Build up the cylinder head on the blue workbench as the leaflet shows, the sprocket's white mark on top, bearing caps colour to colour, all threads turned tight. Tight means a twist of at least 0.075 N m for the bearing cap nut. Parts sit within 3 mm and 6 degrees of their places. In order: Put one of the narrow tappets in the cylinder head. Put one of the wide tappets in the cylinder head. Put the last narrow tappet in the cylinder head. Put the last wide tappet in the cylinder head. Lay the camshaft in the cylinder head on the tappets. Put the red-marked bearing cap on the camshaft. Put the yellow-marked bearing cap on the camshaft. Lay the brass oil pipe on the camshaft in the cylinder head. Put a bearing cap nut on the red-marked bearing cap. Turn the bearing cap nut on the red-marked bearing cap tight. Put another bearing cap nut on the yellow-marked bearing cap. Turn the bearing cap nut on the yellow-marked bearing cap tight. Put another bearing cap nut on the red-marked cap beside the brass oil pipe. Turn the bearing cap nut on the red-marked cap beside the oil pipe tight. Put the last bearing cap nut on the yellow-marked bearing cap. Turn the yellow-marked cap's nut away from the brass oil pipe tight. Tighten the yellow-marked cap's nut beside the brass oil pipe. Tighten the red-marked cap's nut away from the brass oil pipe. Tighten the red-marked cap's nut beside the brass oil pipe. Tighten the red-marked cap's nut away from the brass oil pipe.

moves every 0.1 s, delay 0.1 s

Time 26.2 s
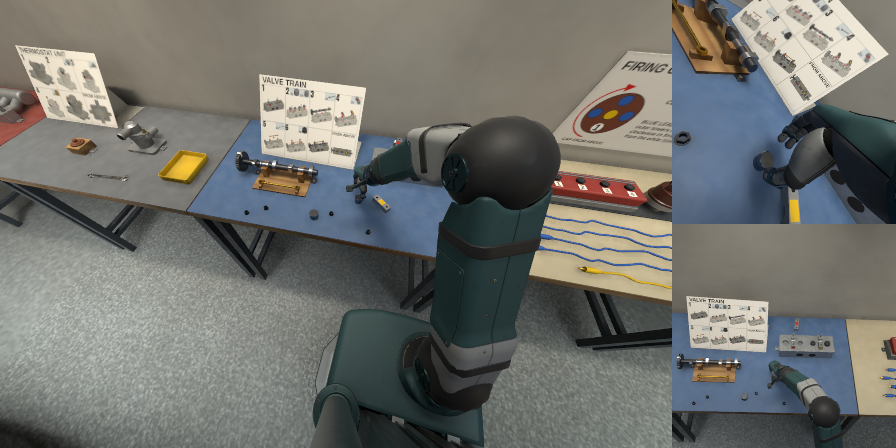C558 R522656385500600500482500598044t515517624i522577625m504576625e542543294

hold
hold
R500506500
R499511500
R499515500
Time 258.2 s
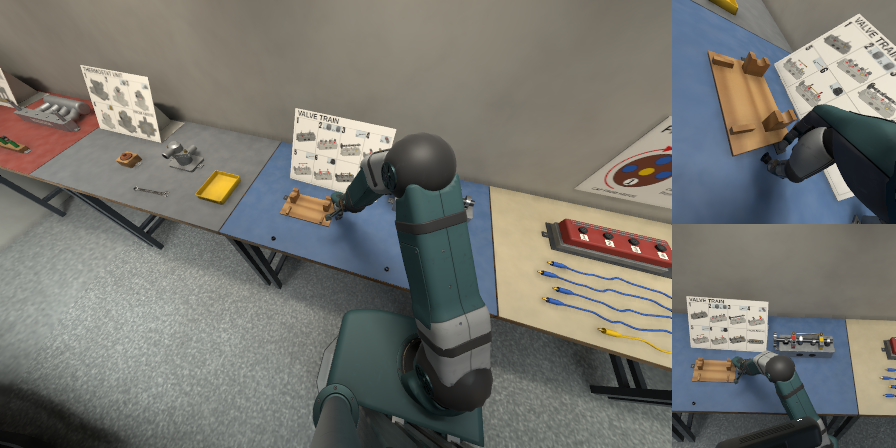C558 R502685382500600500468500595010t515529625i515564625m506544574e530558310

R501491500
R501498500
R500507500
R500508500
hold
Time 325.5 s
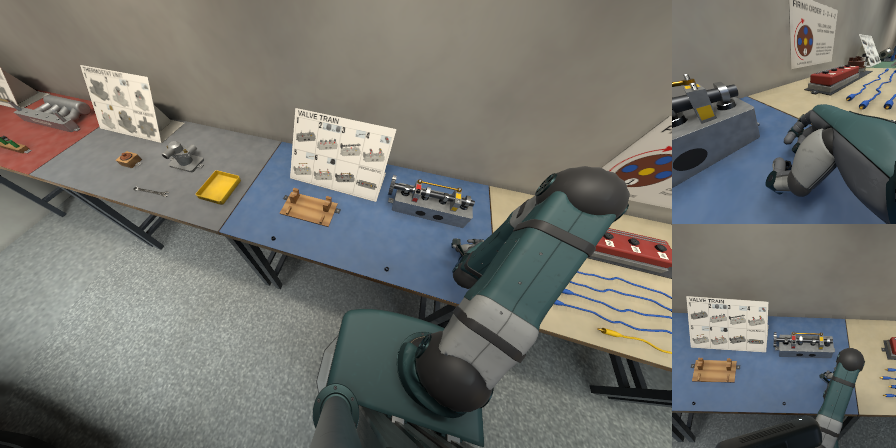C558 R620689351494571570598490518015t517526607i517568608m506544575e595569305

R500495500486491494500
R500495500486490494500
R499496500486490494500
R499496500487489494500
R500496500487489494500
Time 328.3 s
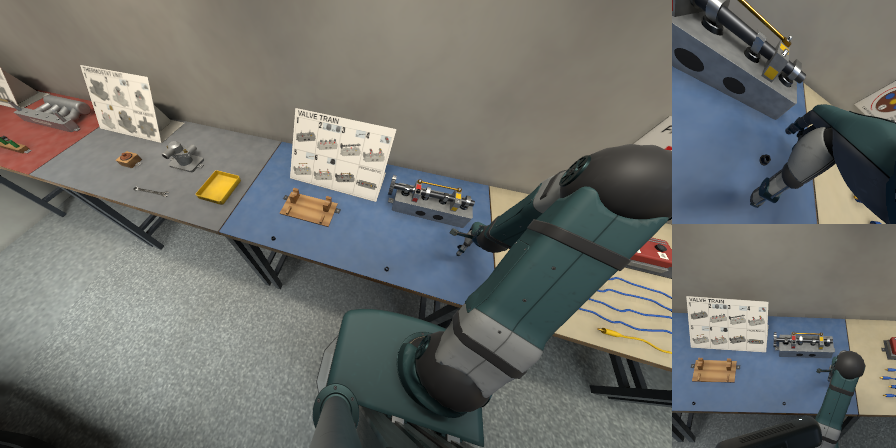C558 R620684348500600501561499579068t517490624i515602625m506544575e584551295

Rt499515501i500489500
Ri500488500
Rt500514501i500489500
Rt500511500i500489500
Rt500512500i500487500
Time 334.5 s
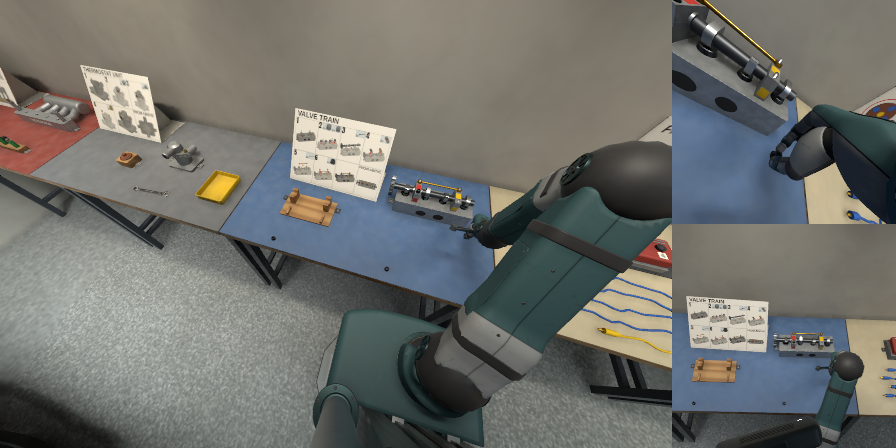C558 R621676355508599511558487581002t516534624i516558625m506544564e582549293

R500472527512497492500
R500471531509497494500
R501471534506496497500
R500472535502496499500
R499474537495496503500
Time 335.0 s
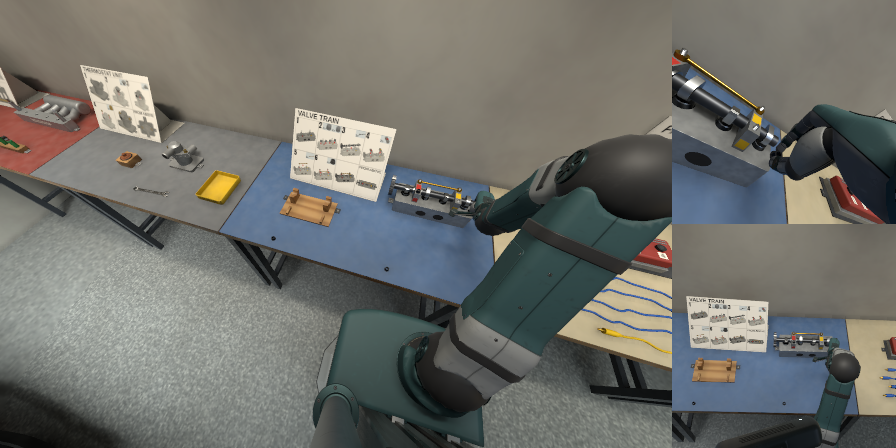C558 R622661371517595527550468580002t516534624i516558625m506544564e577546292

R499476538490496507500
R498480537487496508500
R498485535485497508500
R497495532486497508500
R496505528489497506500
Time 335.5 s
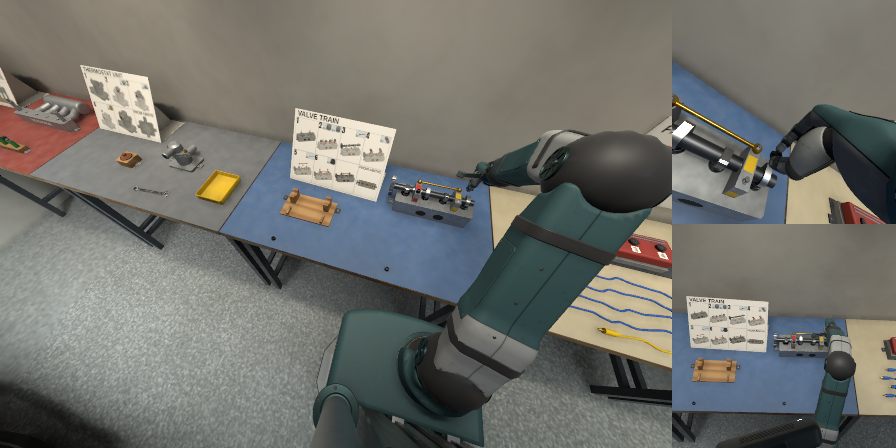C558 R621651389504600508547491588002t516534624i516558625m506544564e575547295

R497513518494498503500
R498515507
R499510501
hold
R500501500
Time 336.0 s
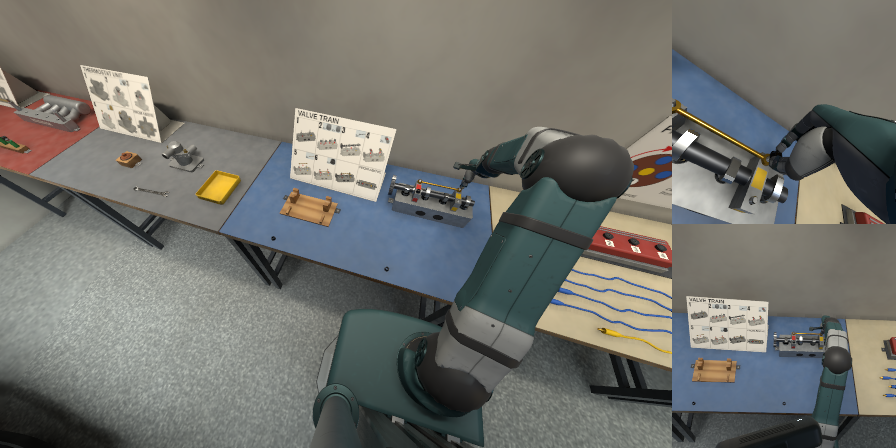C558 R619656395500600500546500589002t516534624i516558625m506544564e577554303

hold
hold
R500501500
R499503500
R499504500
R500505500
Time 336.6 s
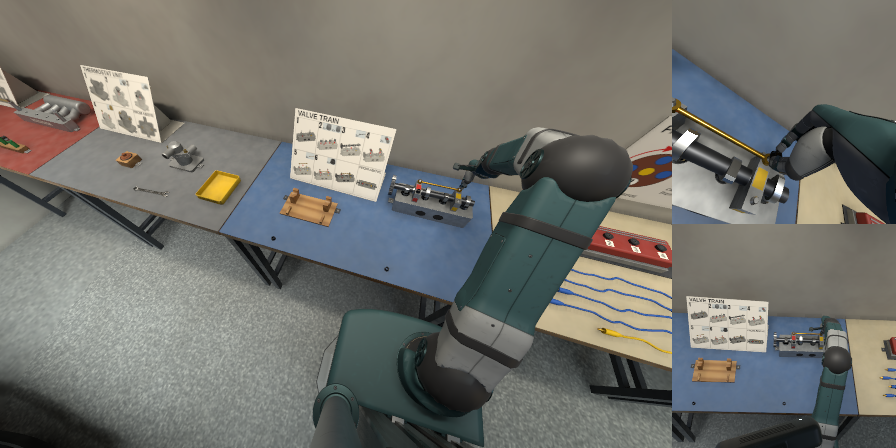C558 R619657395500600500546500589002t516534624i516558625m506544564e577554303

R500505500
R500505500499500500500
hold
R500501500500500500500
hold
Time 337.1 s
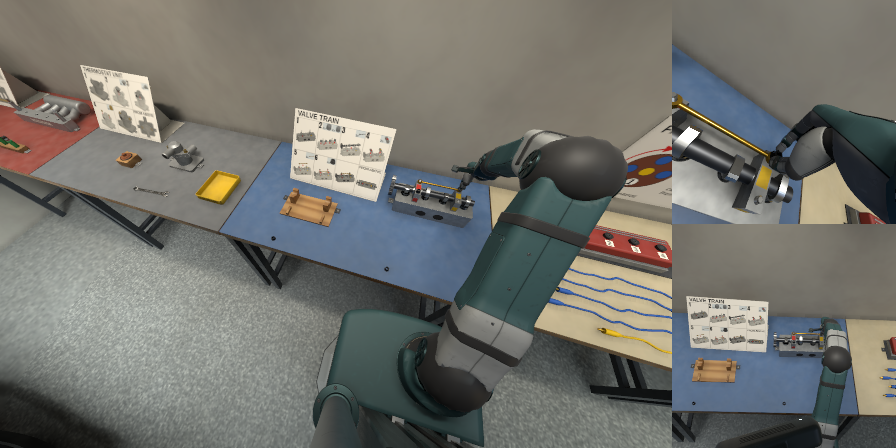C558 R619659395500600500545501589002t516534624i516558625m506544564e577555304

hold
Rt501505498i501495498m500500501
Rt500496500i500504500m500500502
Rt498495500i501505500m500500503
Rt495497500i505503500m500500503
Rt491501500i509499500
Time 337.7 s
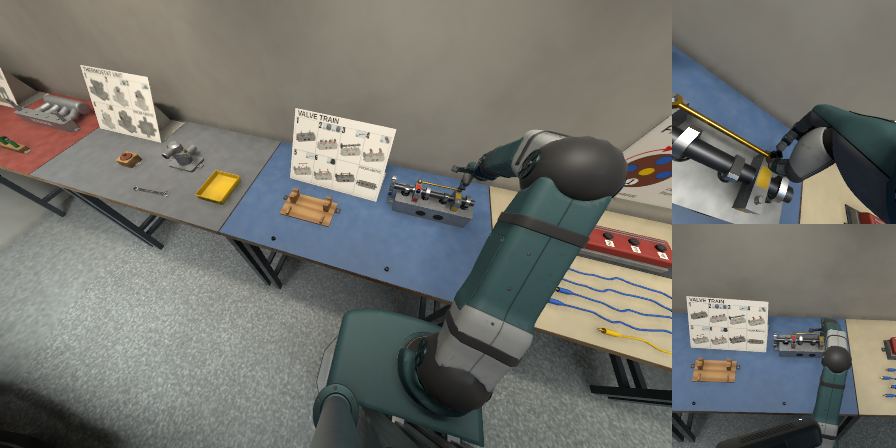C558 R619659395500600500545500589007t515531624i517561625m506544566e577555304

Rt490505500i510495500m500500502
Rt493506500i506494500
Rt499508500i500493499m500500502
Rt506510499i496490498
Rt509511498i494489497
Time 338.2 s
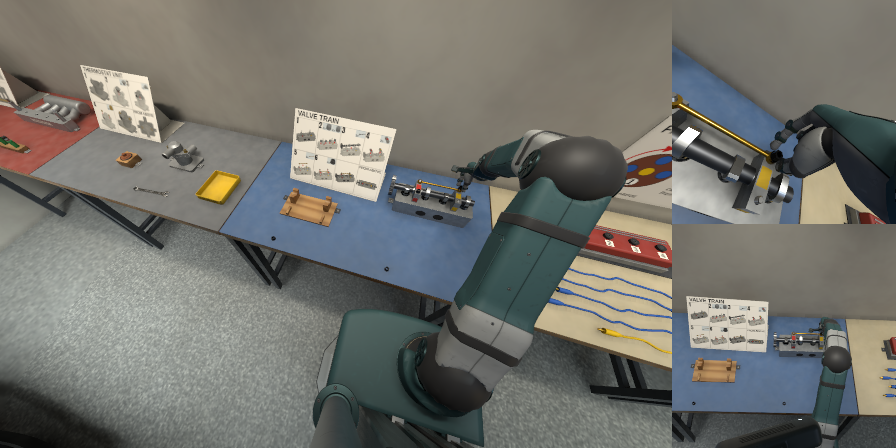C558 R619659395500600500545500589000t505537624i526554625m506544569e577555304

Rt510507499i496493498
hold
Rt510507498i497493497m500500501
Rt510508497i497493496
Ri496492496
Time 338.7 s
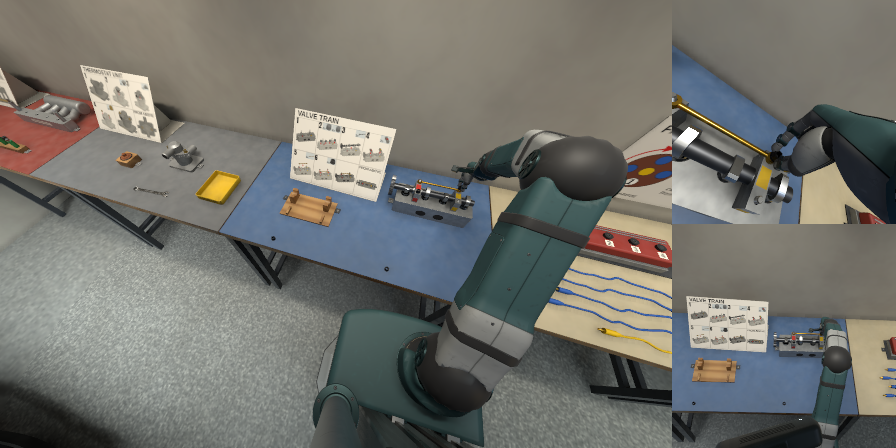C558 R619659395500600500545500589000t509537624i523555625m506544570e577555304

Rt509510496
Rt509511496i497490496
Ri498490496
Rt508512496
Rt503499500i498502500
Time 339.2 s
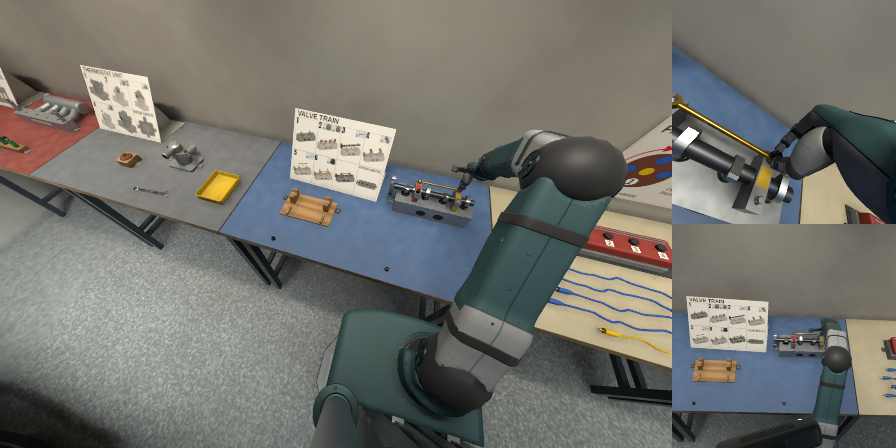C558 R619659395500600500545500589001t514534624i517557625m506544570e577555304

Rt502496500i499505500
Rt501496500
Rt497497500i503503500
Rt492500500i508500500
Rt489504500i511497500
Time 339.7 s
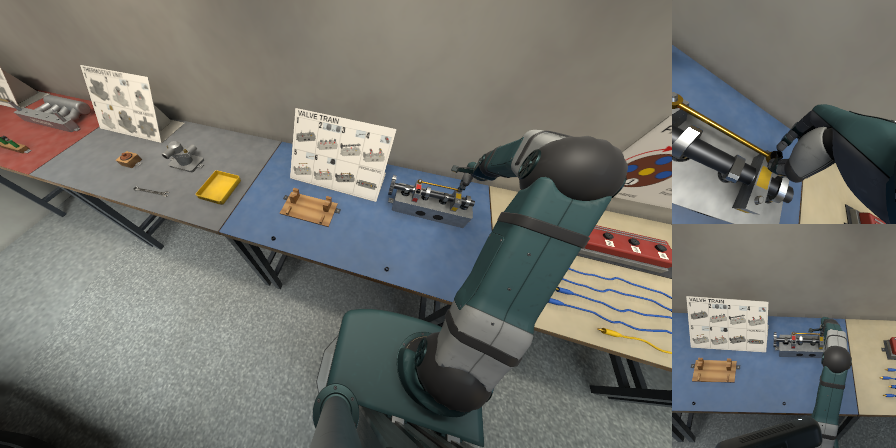C558 R619659395500600500545500589008t514530624i518562625m506544571e577555304

Rt490506500i509495500
Rt496507499i503493499
Rt504509499i498491498
Rt509511498i495489497
Rt510507499i495492498
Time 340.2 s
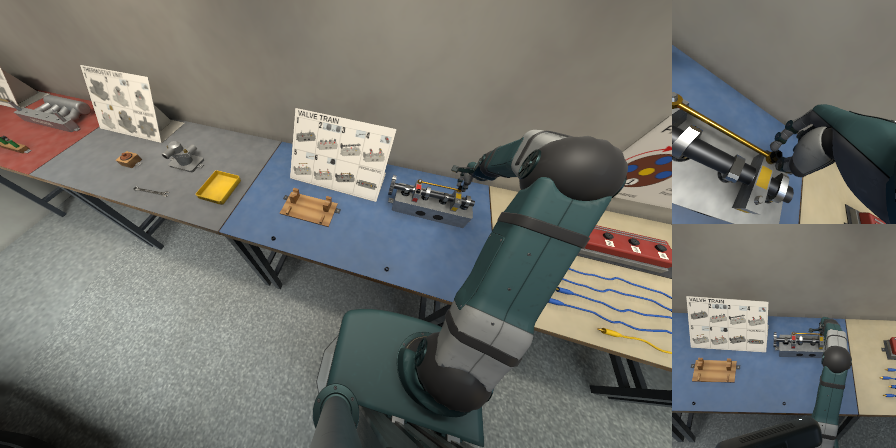C558 R619659395500600500545500589000t506538624i526553624m506544571e577555304

hold
Rt509507498
Rt510508498i497493497
Rt509509497i496492496
Rt510509497
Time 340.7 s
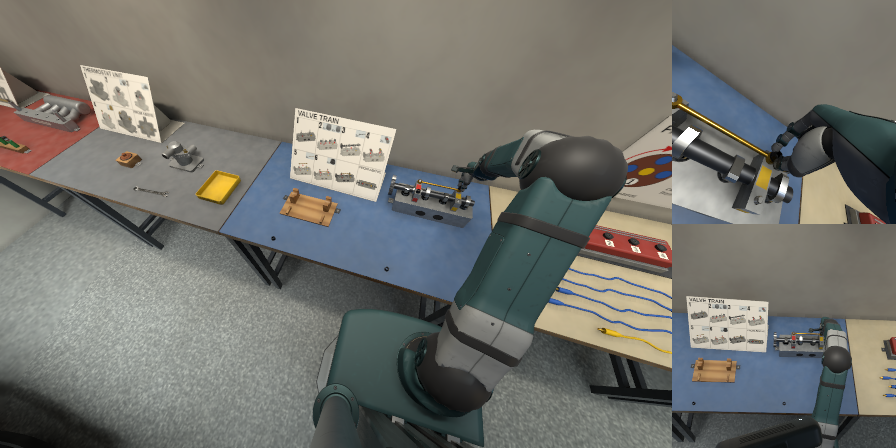C558 R619659395500600500545500589000t509536624i523555625m506544571e577555304

Rt510510496i497491496
Rt509511496i498490496
Rt508512496
Rt504500500i498501500
Rt502497500i498504500
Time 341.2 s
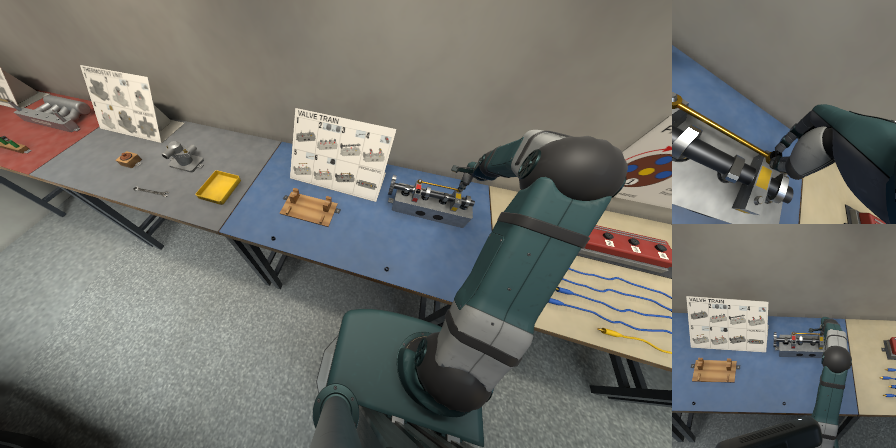C558 R619659395500600500545500589001t515534624i517557625m506544571e577555304

Rt502496499i498505499
Rt499497499i501504499
Rt494499500i506502500
R500500500t489502500i510498500
Rt488505500i510495500
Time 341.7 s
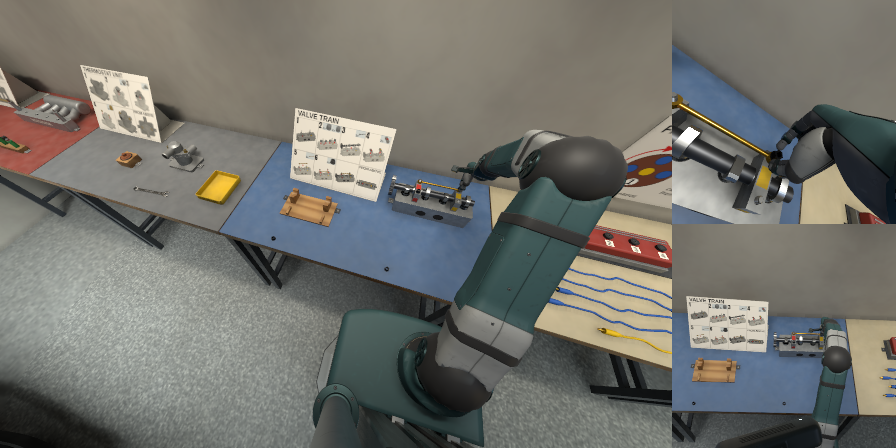C558 R619659395500600500545500589008t512530624i520562625m506544571e577555304

Rt494506500i506494500
Rt501508499i500492499
Rt507511499i495489498
Rt509511498i494488496
Rt510507499i496493498
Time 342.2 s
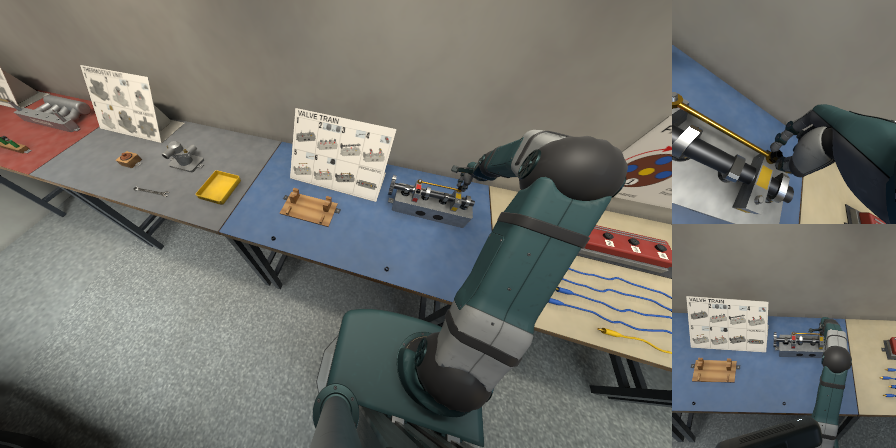C558 R619659395500600500545500589000t506539624i525553625m506544571e577555304

hold
Rt510507498i497494497
Rt510508497i497493496
Ri496492496
Rt510510496
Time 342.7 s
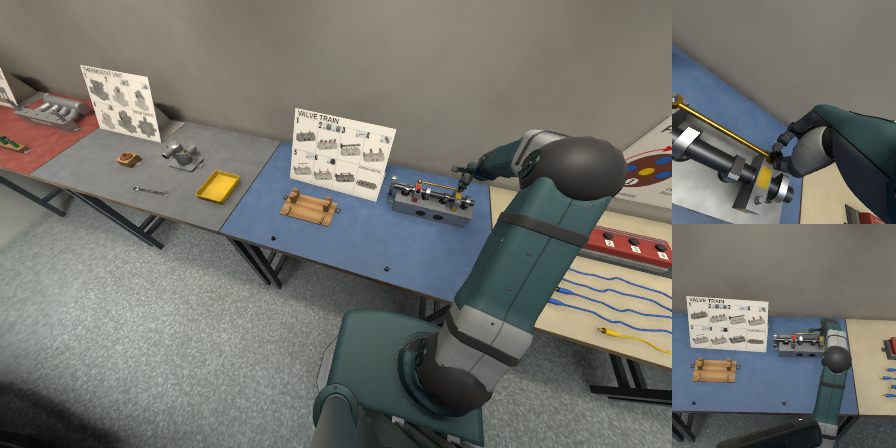C558 R619659395500600500545500589000t509536624i522555625m506544571e577555304

Ri497490496
Rt508512496
Rt507512496
Rt503499500i499502500
Rt503496500i499505500
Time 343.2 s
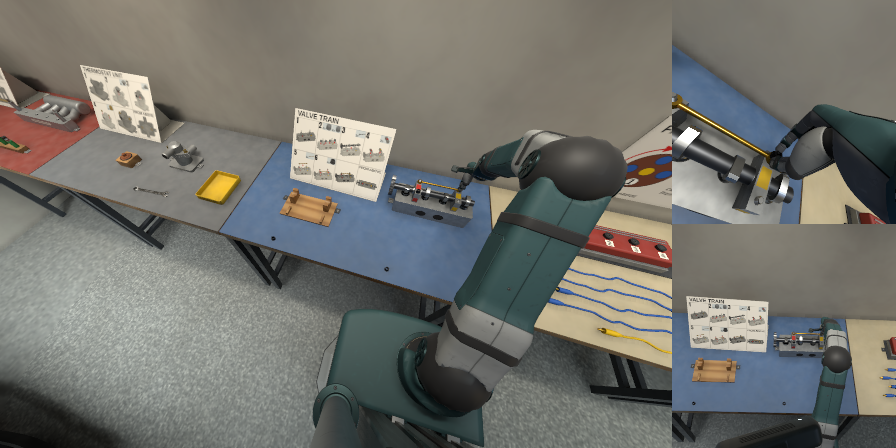C558 R619659395500600500545500589001t515534624i516557625m506544571e577555304

Rt501496500i499505500
Rt496497500i503503500
Rt490501500i508500500
Rt488504500i511496500
Rt491507500i508494500
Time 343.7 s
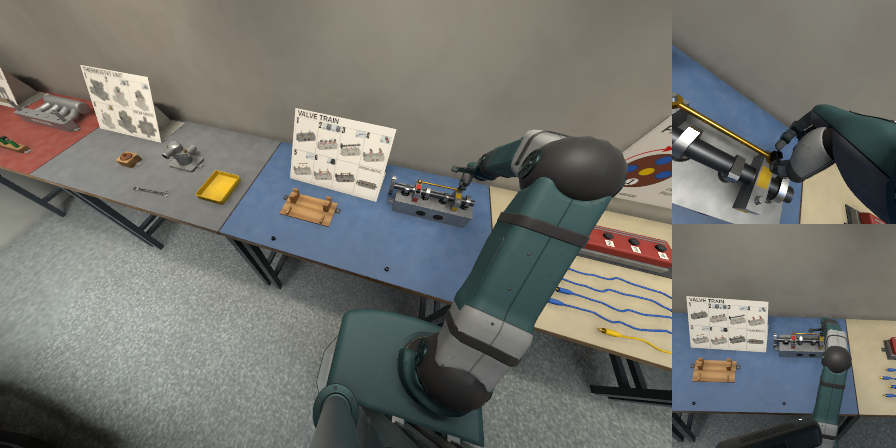C558 R619659395500600500545500589007t510531624i522561625m506544571e577555304

Rt498508499i503493499
Rt505510499i497490498
Rt509511498i494489497
Rt510507499i495493498
Rt510506499
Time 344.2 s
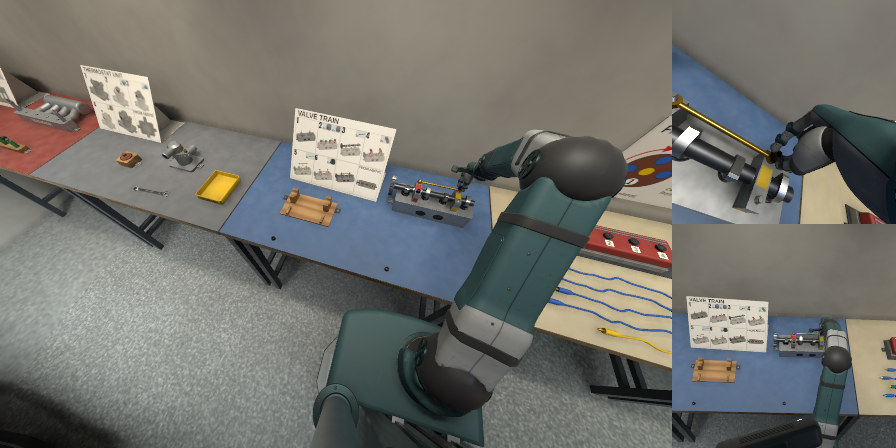C558 R619659395500600500545500589000t506539624i524553625m506544571e577555304

Rt510507498
Rt510508497i498493496
Ri497492496
Rt510510496i496492496
hold
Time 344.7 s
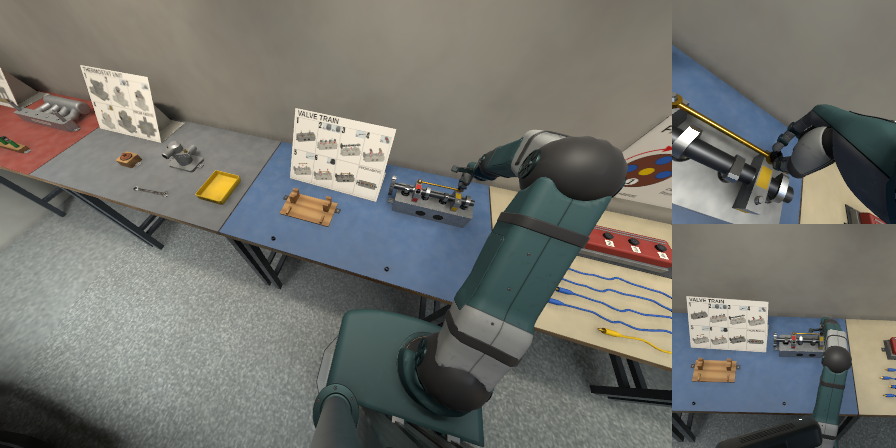C558 R619659395500600500545500589000t510536624i521555625m506544571e577555304

Rt509511496i497490496
Rt508512496
Rt504500500i499501500
Rt502497500i499504500
Rt501496500i499505500
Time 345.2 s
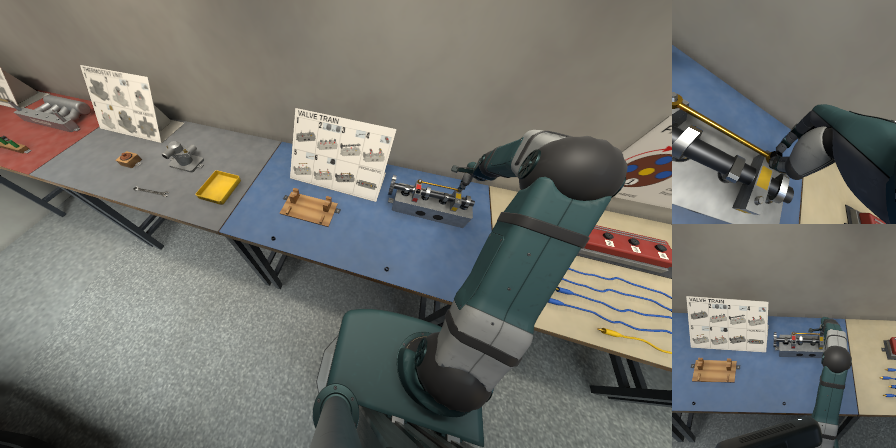C558 R619659395500600500545500589003t516534624i516558625m506544571e577555304

Rt498497500i502503500
Rt493499500i507501500
Rt489503500i511497500
Rt489506500i510495500
Rt495507499i505494499
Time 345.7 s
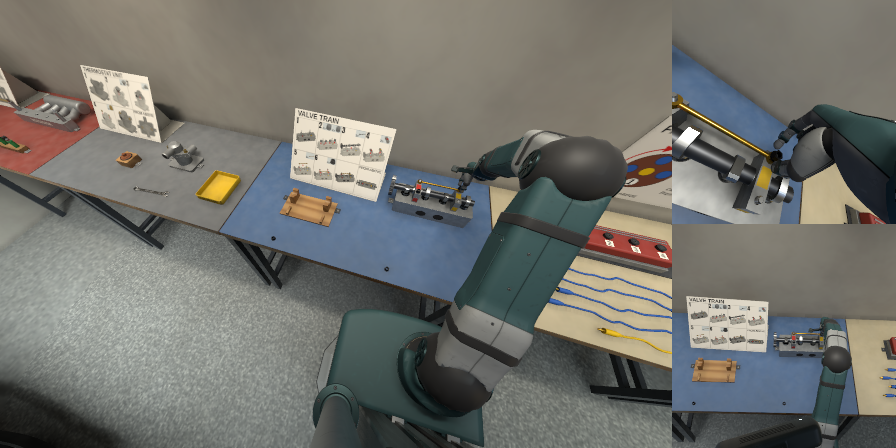C558 R619659395500600500545500589005t508532624i525560625m506544571e577555304

Rt502509499i498492498
Rt508511498i494489497
Rt509510498i494489497
Rt510506499i497494498
hold
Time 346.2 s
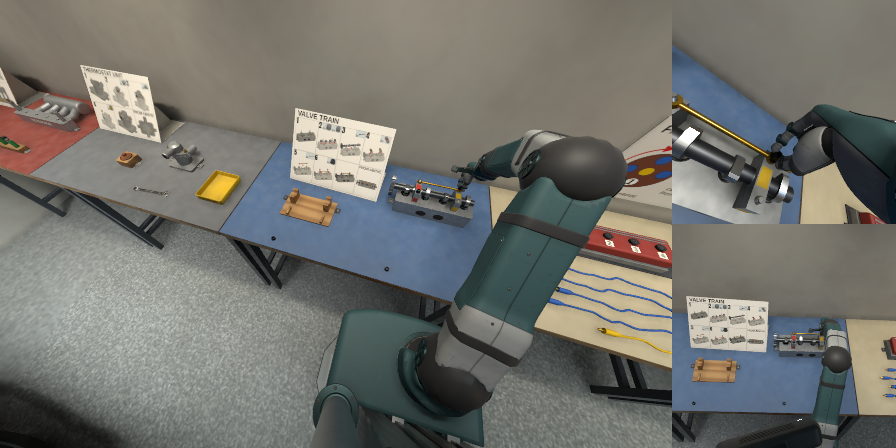C558 R619659395500600500545500589000t506539624i523553625m506544571e577555304

Rt510507498i497493497
R500501500t510508497
Rt510509496i496492496
Rt510510496
Rt510511496i497491496
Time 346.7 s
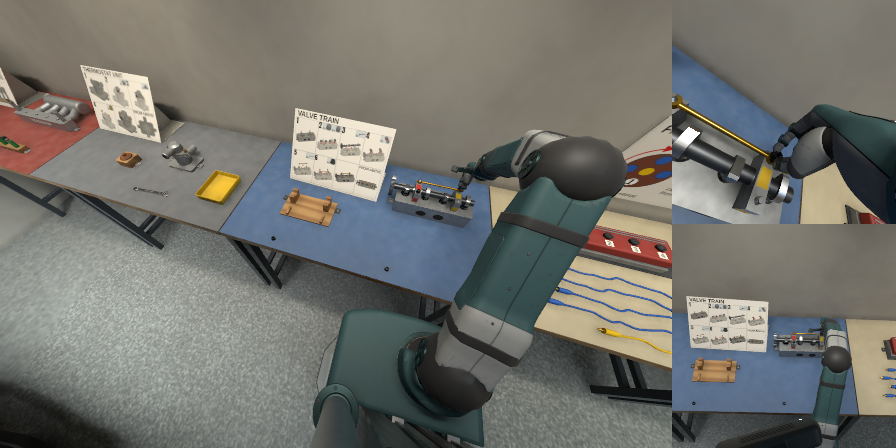C558 R619659395500600500545500589000t510535624i520556625m506544571e577555304

hold
hold
Rt503498500i499503500
Rt502495500i499505500
Rt500496500i500505500
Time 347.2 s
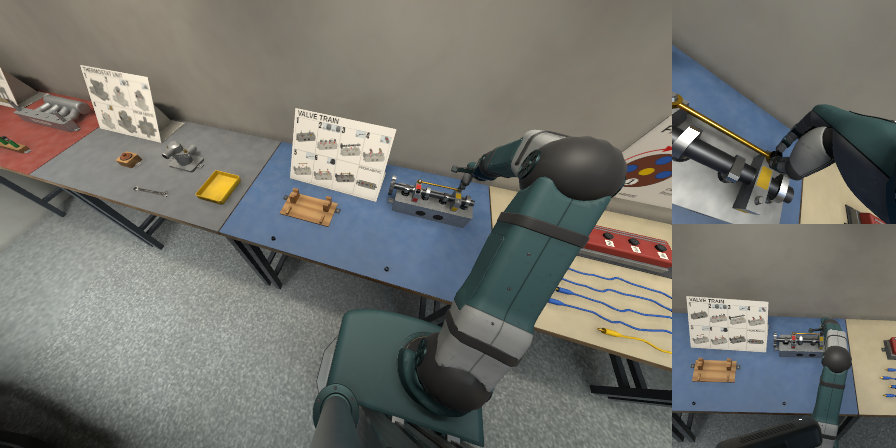C558 R619660395500600500545500589003t516533624i516559625m506544571e577555304

Rt495498500i504502500
Rt490502500i509499500
Rt488505500i511495500
Rt492506500i507494500
Rt499508499i501493499
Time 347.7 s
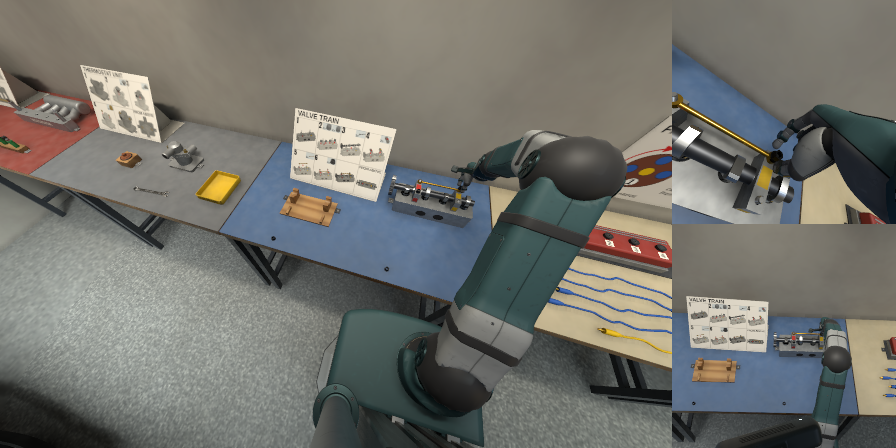C558 R619660395500600500545500589003t505533624i526559625m506544571e577555304

Rt507510498i496490497
Rt509511498i494489496
Rt510507499i496493498
hold
Rt510507498i497494497
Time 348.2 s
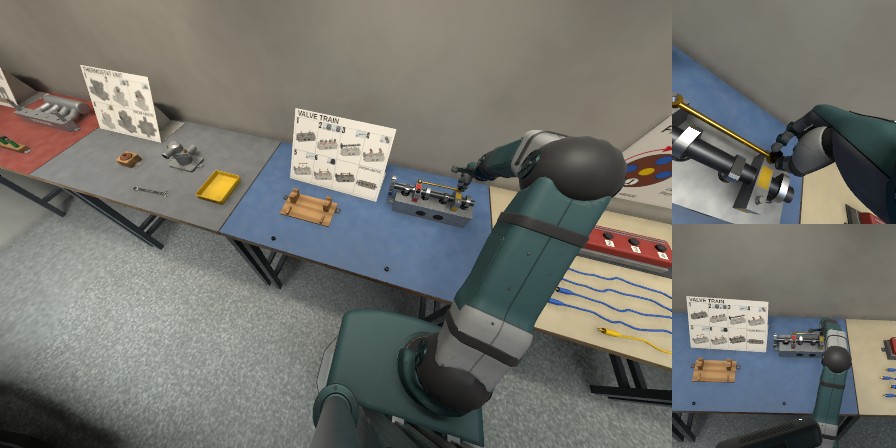C558 R619660395500600500545500589000t507538624i524554625m506544571e577555304

Ri497493497
Rt510509497i496492496
Rt510510496
Ri497491496
Rt509512496i498490496
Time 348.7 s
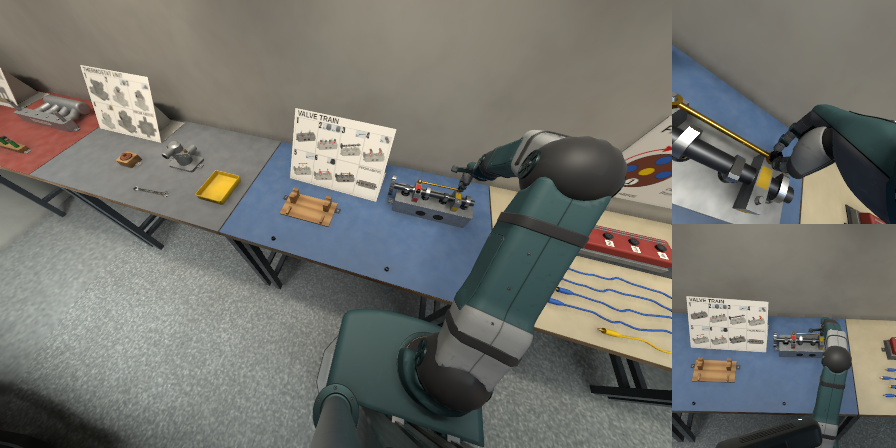C558 R619660395500600500545500589000t511535624i519556625m506544571e577555304

hold
Rt503499500i498502500
Rt502496500i499505500
Rt501496500
Rt497497500i503503500
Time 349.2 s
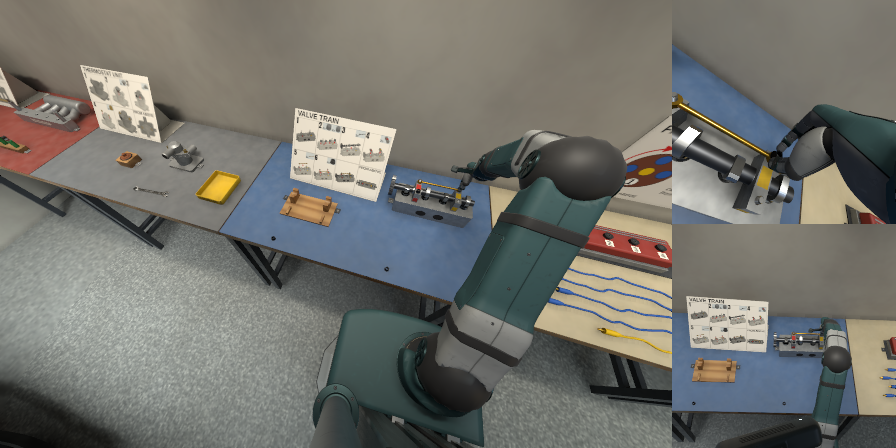C558 R619660395500600500545500589005t516532624i516560625m506544571e577555304

Rt492500500i508500500
Rt489504500i511497500
Rt490506500i509495500
Rt496507499i503493499
Rt504509499i498491498
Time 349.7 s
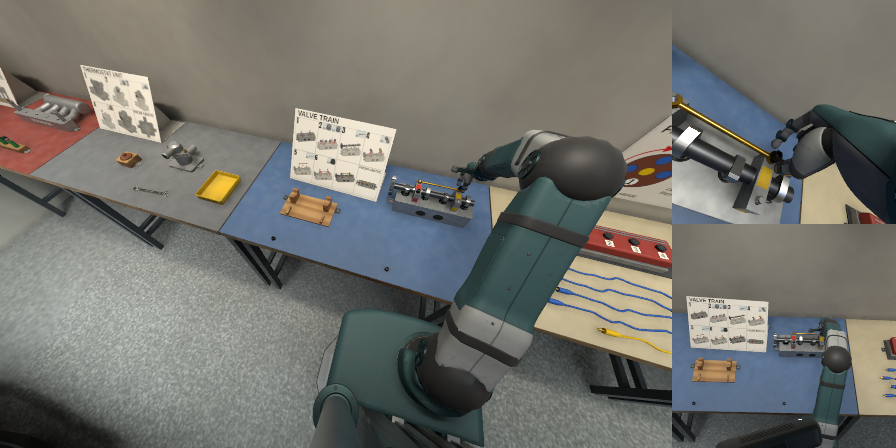C558 R619660395500600500545500589002t504534624i527558625m506544571e577555304

Rt509511498i495489497
Rt510507499i495492498
hold
Rt509507498
Rt510508498i497493497
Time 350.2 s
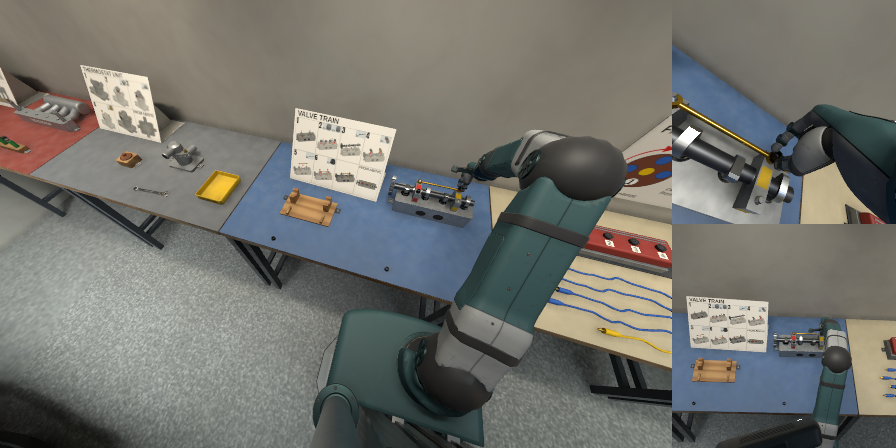C558 R619659395500600500545500589000t508537624i523554625m506544571e577555304

Rt510509497i497493496
Ri496492496
Rt510510496
Rt509511496i497490496
hold
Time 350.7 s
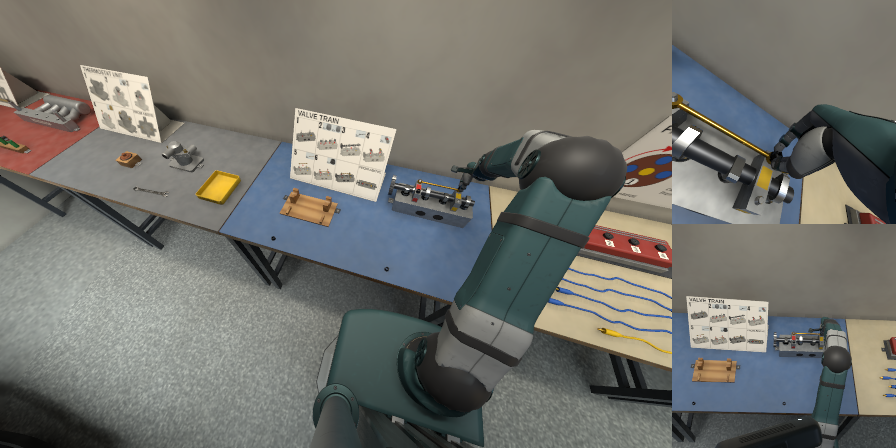C558 R619660395500600500545500589001t512535624i519556625m506544571e577555304

Rt504500500i498501500
Rt503497500i499504500
Rt502496500i499505500
Rt499497499i501504499
Rt494499499i506501500
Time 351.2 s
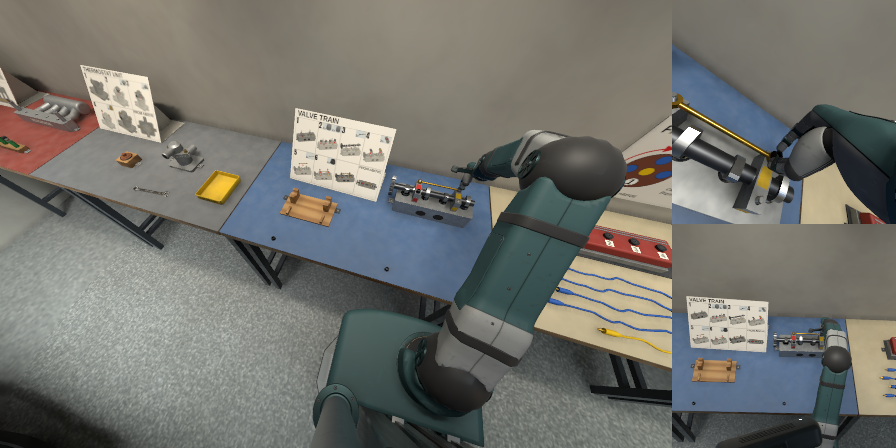C558 R619660395500600500545500589006t516531624i516561625m506544571e577555304

Rt490502499i510498500
Rt488505500i510495500
Rt493506500i506494500
Rt501508500i500492499
Rt507511499i495489498
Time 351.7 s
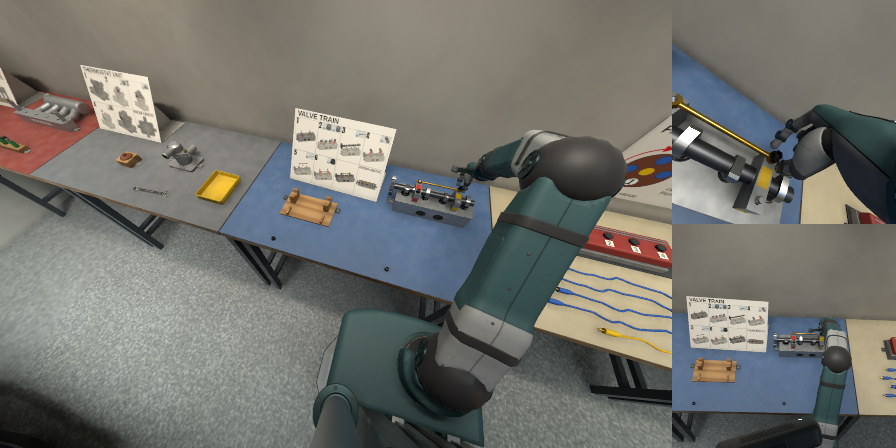C558 R619660395500600500545500589000t504535624i528557625m506544571e577555304

Rt509511498i494489496
Rt510507499i496493498
Ri497494497
Rt510507498i497494497
Rt510508497i497493496
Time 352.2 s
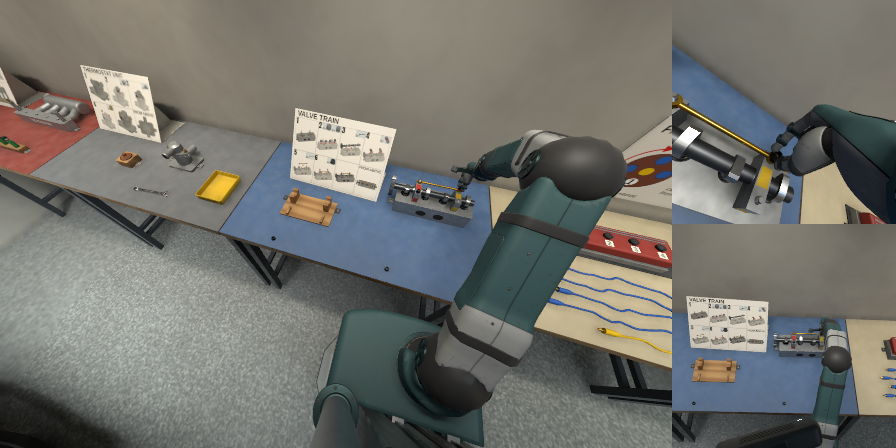C558 R619660395500600500545500589000t508537624i523554625m506544571e577555304

Ri497492496
Rt510510496i497491496
Ri496491496
hold
Rt507512496
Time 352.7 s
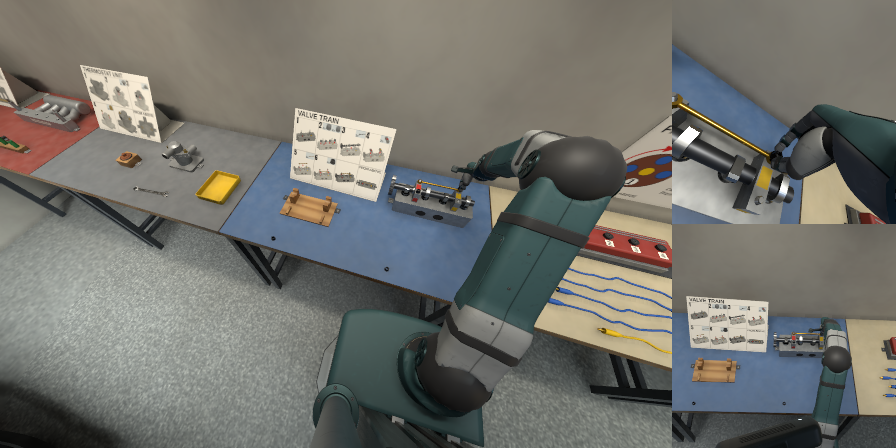C558 R619660395500600500545500589001t513535624i517557625m506544571e577555304

Rt503499500i500502500
Rt502496500i499505500
Rt501496500i500505500
Rt496497500i504503500
Rt491501500i509499500
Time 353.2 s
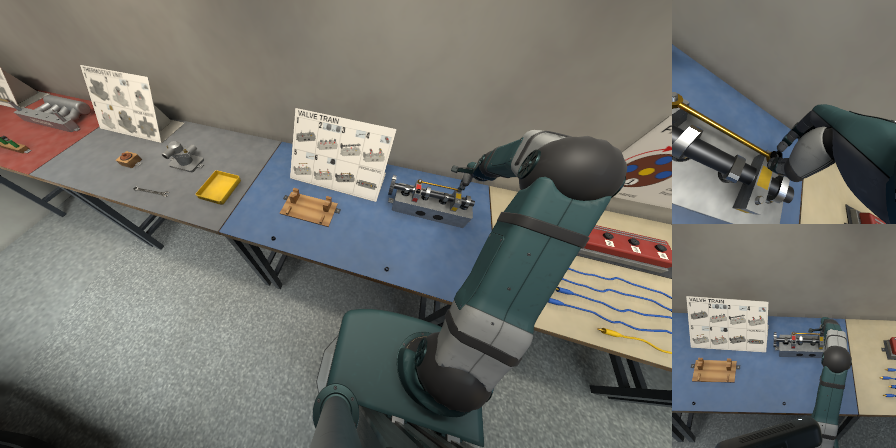C558 R619660395500600500545500589007t516531624i516562625m506544571e577555304

Rt488504500i511496500
Rt491506500i508494500
Rt498507499i502493499
Rt505510499i496490498
Rt509511498i494488497
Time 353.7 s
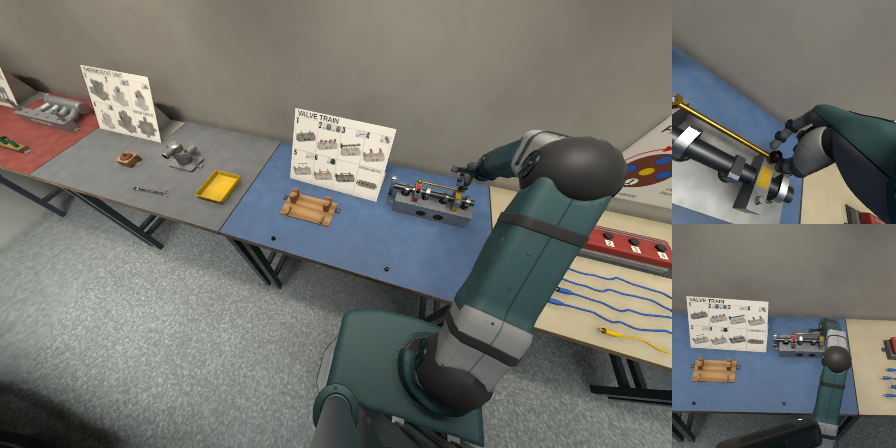C558 R619660395500600500545500589000t505537624i527555625m506544571e577555304

Rt510507499i496493498
hold
Rt510507498i497494497
Ri496493496
Rt510509497
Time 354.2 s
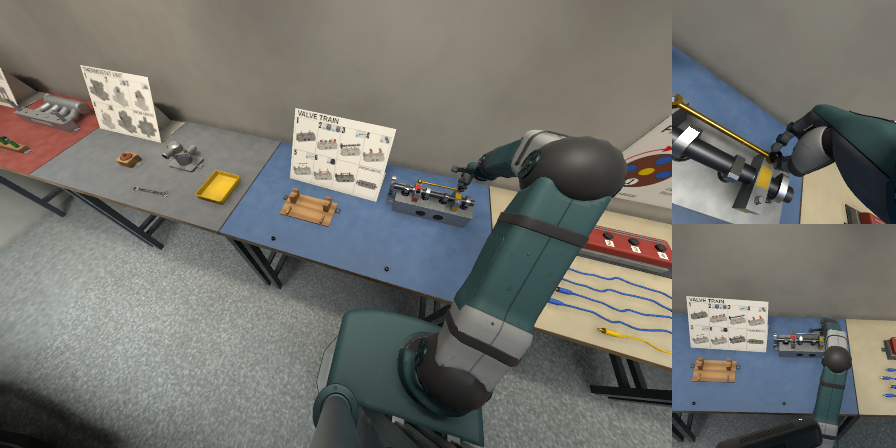C558 R619660395500600500545500589000t508537624i523554625m506544571e577555304

Rt510510496i497492496
Ri497491496
Rt509511496
hold
Rt503500500i498501500
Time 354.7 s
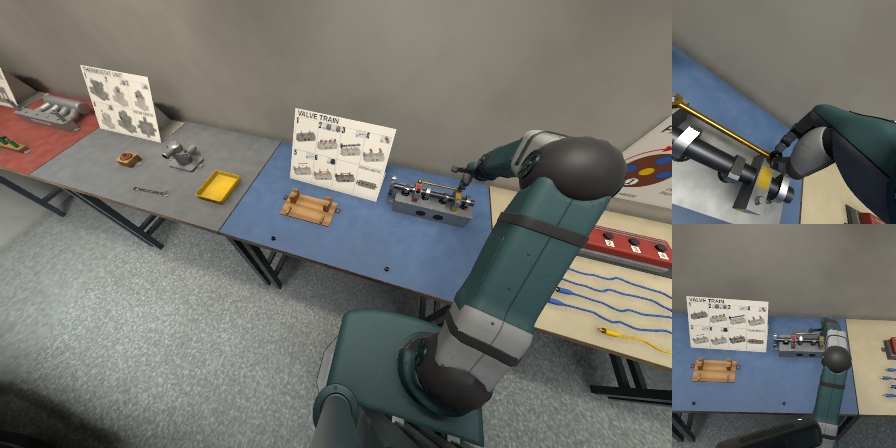C558 R619660395500600500545500589001t514534624i517557625m506544571e577555304

Rt502497499i498504500
Rt502496499i499505500
Rt498497500i502503500
Rt493499500i507501500
Rt488503500i510497500
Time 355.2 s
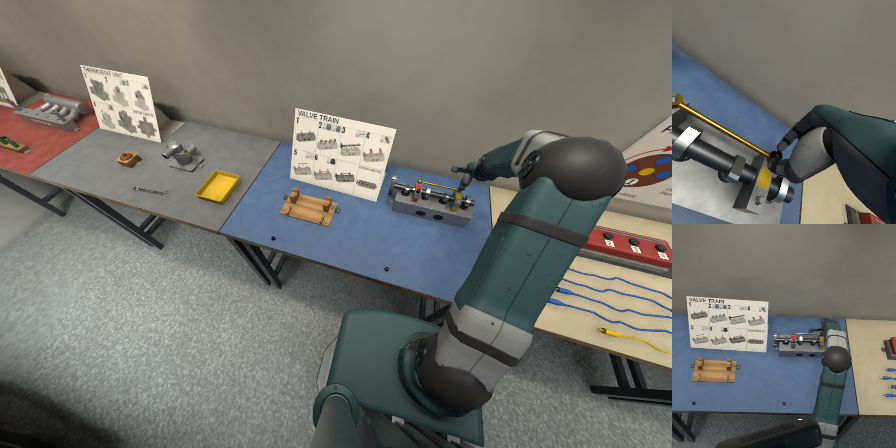C558 R619660395500600500545500589008t515530624i517562625m506544571e577555304

Rt489506500i510495500
Rt495507500i505494500
Rt503509499i499492498
Rt508511499i494489497
Rt509510498i494489497
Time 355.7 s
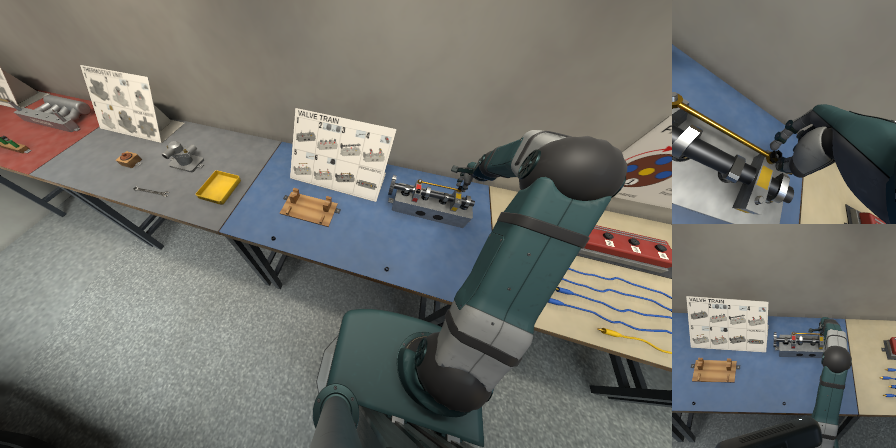C558 R619660395500600500545500589000t505538624i526553624m506544571e577555304

R500500500t510506499i497494498
Ri497494497
Rt510507498
R500501500t510508497i497493496
Ri497492496
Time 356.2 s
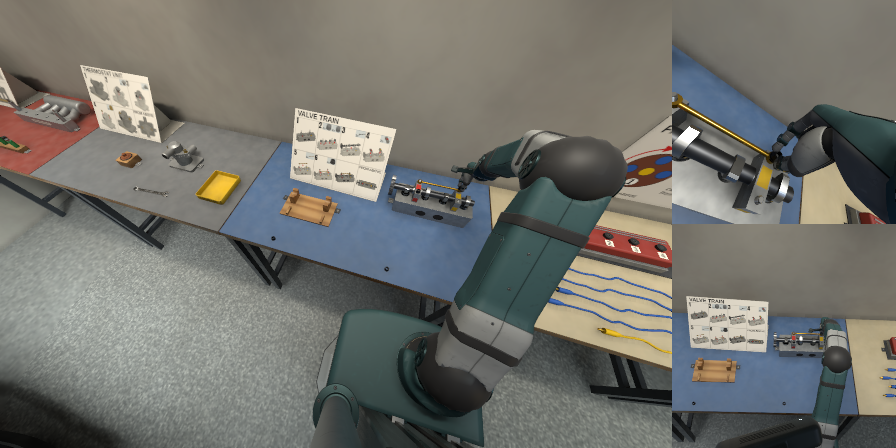C558 R619660395500600500545500589000t509537624i522555625m506544571e577555304

Rt510510496i497491496
Ri497490496
hold
hold
Rt503498500i498503500
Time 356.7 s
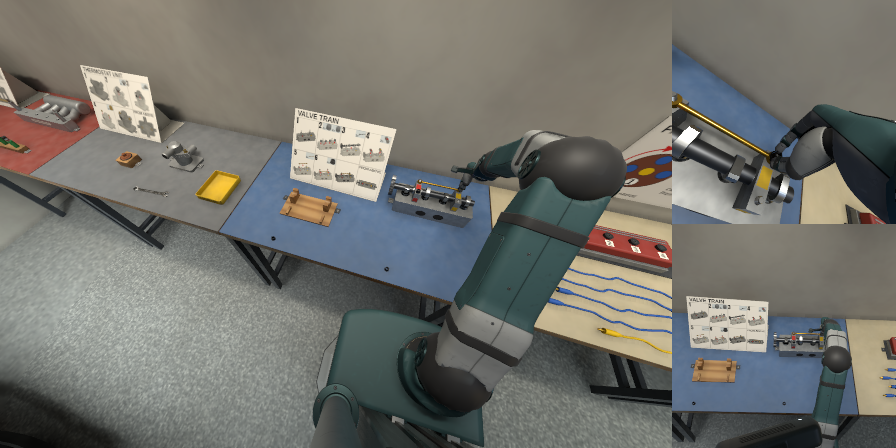C558 R619660395500600500545500589001t514534624i517557625m506544571e577555304

Rt502495500i498506500
Rt501496500i500505500
Rt496498500i505502500
Rt490502500i509498500
Rt488505500i510495500
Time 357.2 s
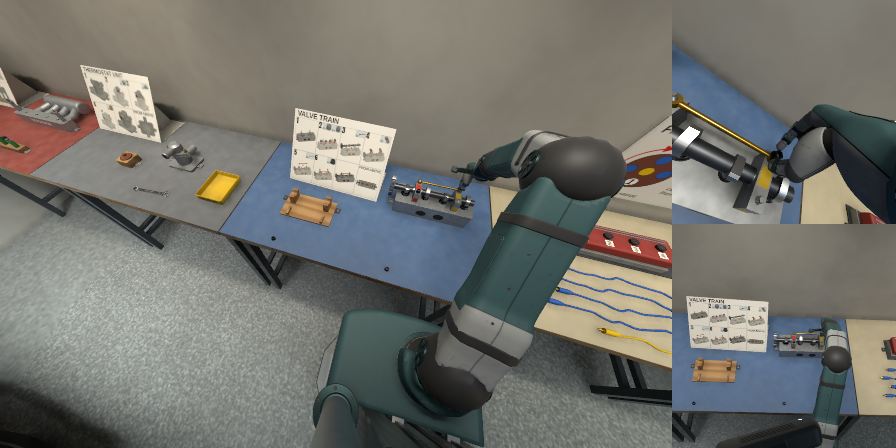C558 R619660395500600500545500589008t514530624i519562625m506544571e577555304

Rt492506500i507494500
Rt499508499i501493499
Rt506510499i496490498
Rt509511498i494489497
Rt510507499i496493498
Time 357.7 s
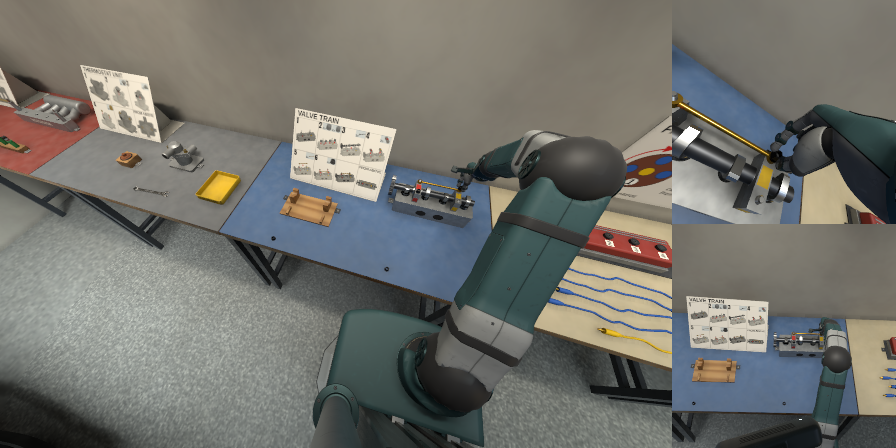C558 R619660395500600500545500589000t506539624i525553625m506544571e577555304

hold
Rt510507498i497493497
Rt510508497
Rt510509497i496492496
Rt510510496
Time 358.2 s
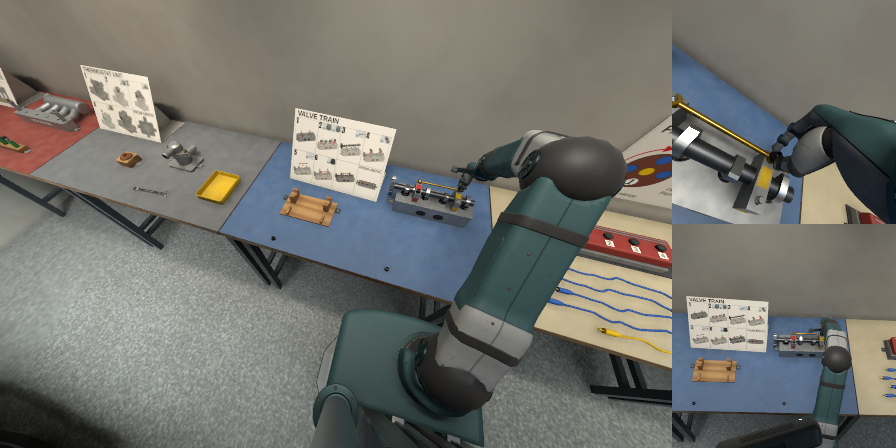C558 R619660395500600500545500589000t509536624i522555626m506544571e577555304

Ri497491496
Rt508512496i498490496
Rt508512496
Rt503499500i498502500
Rt503496500i499504500
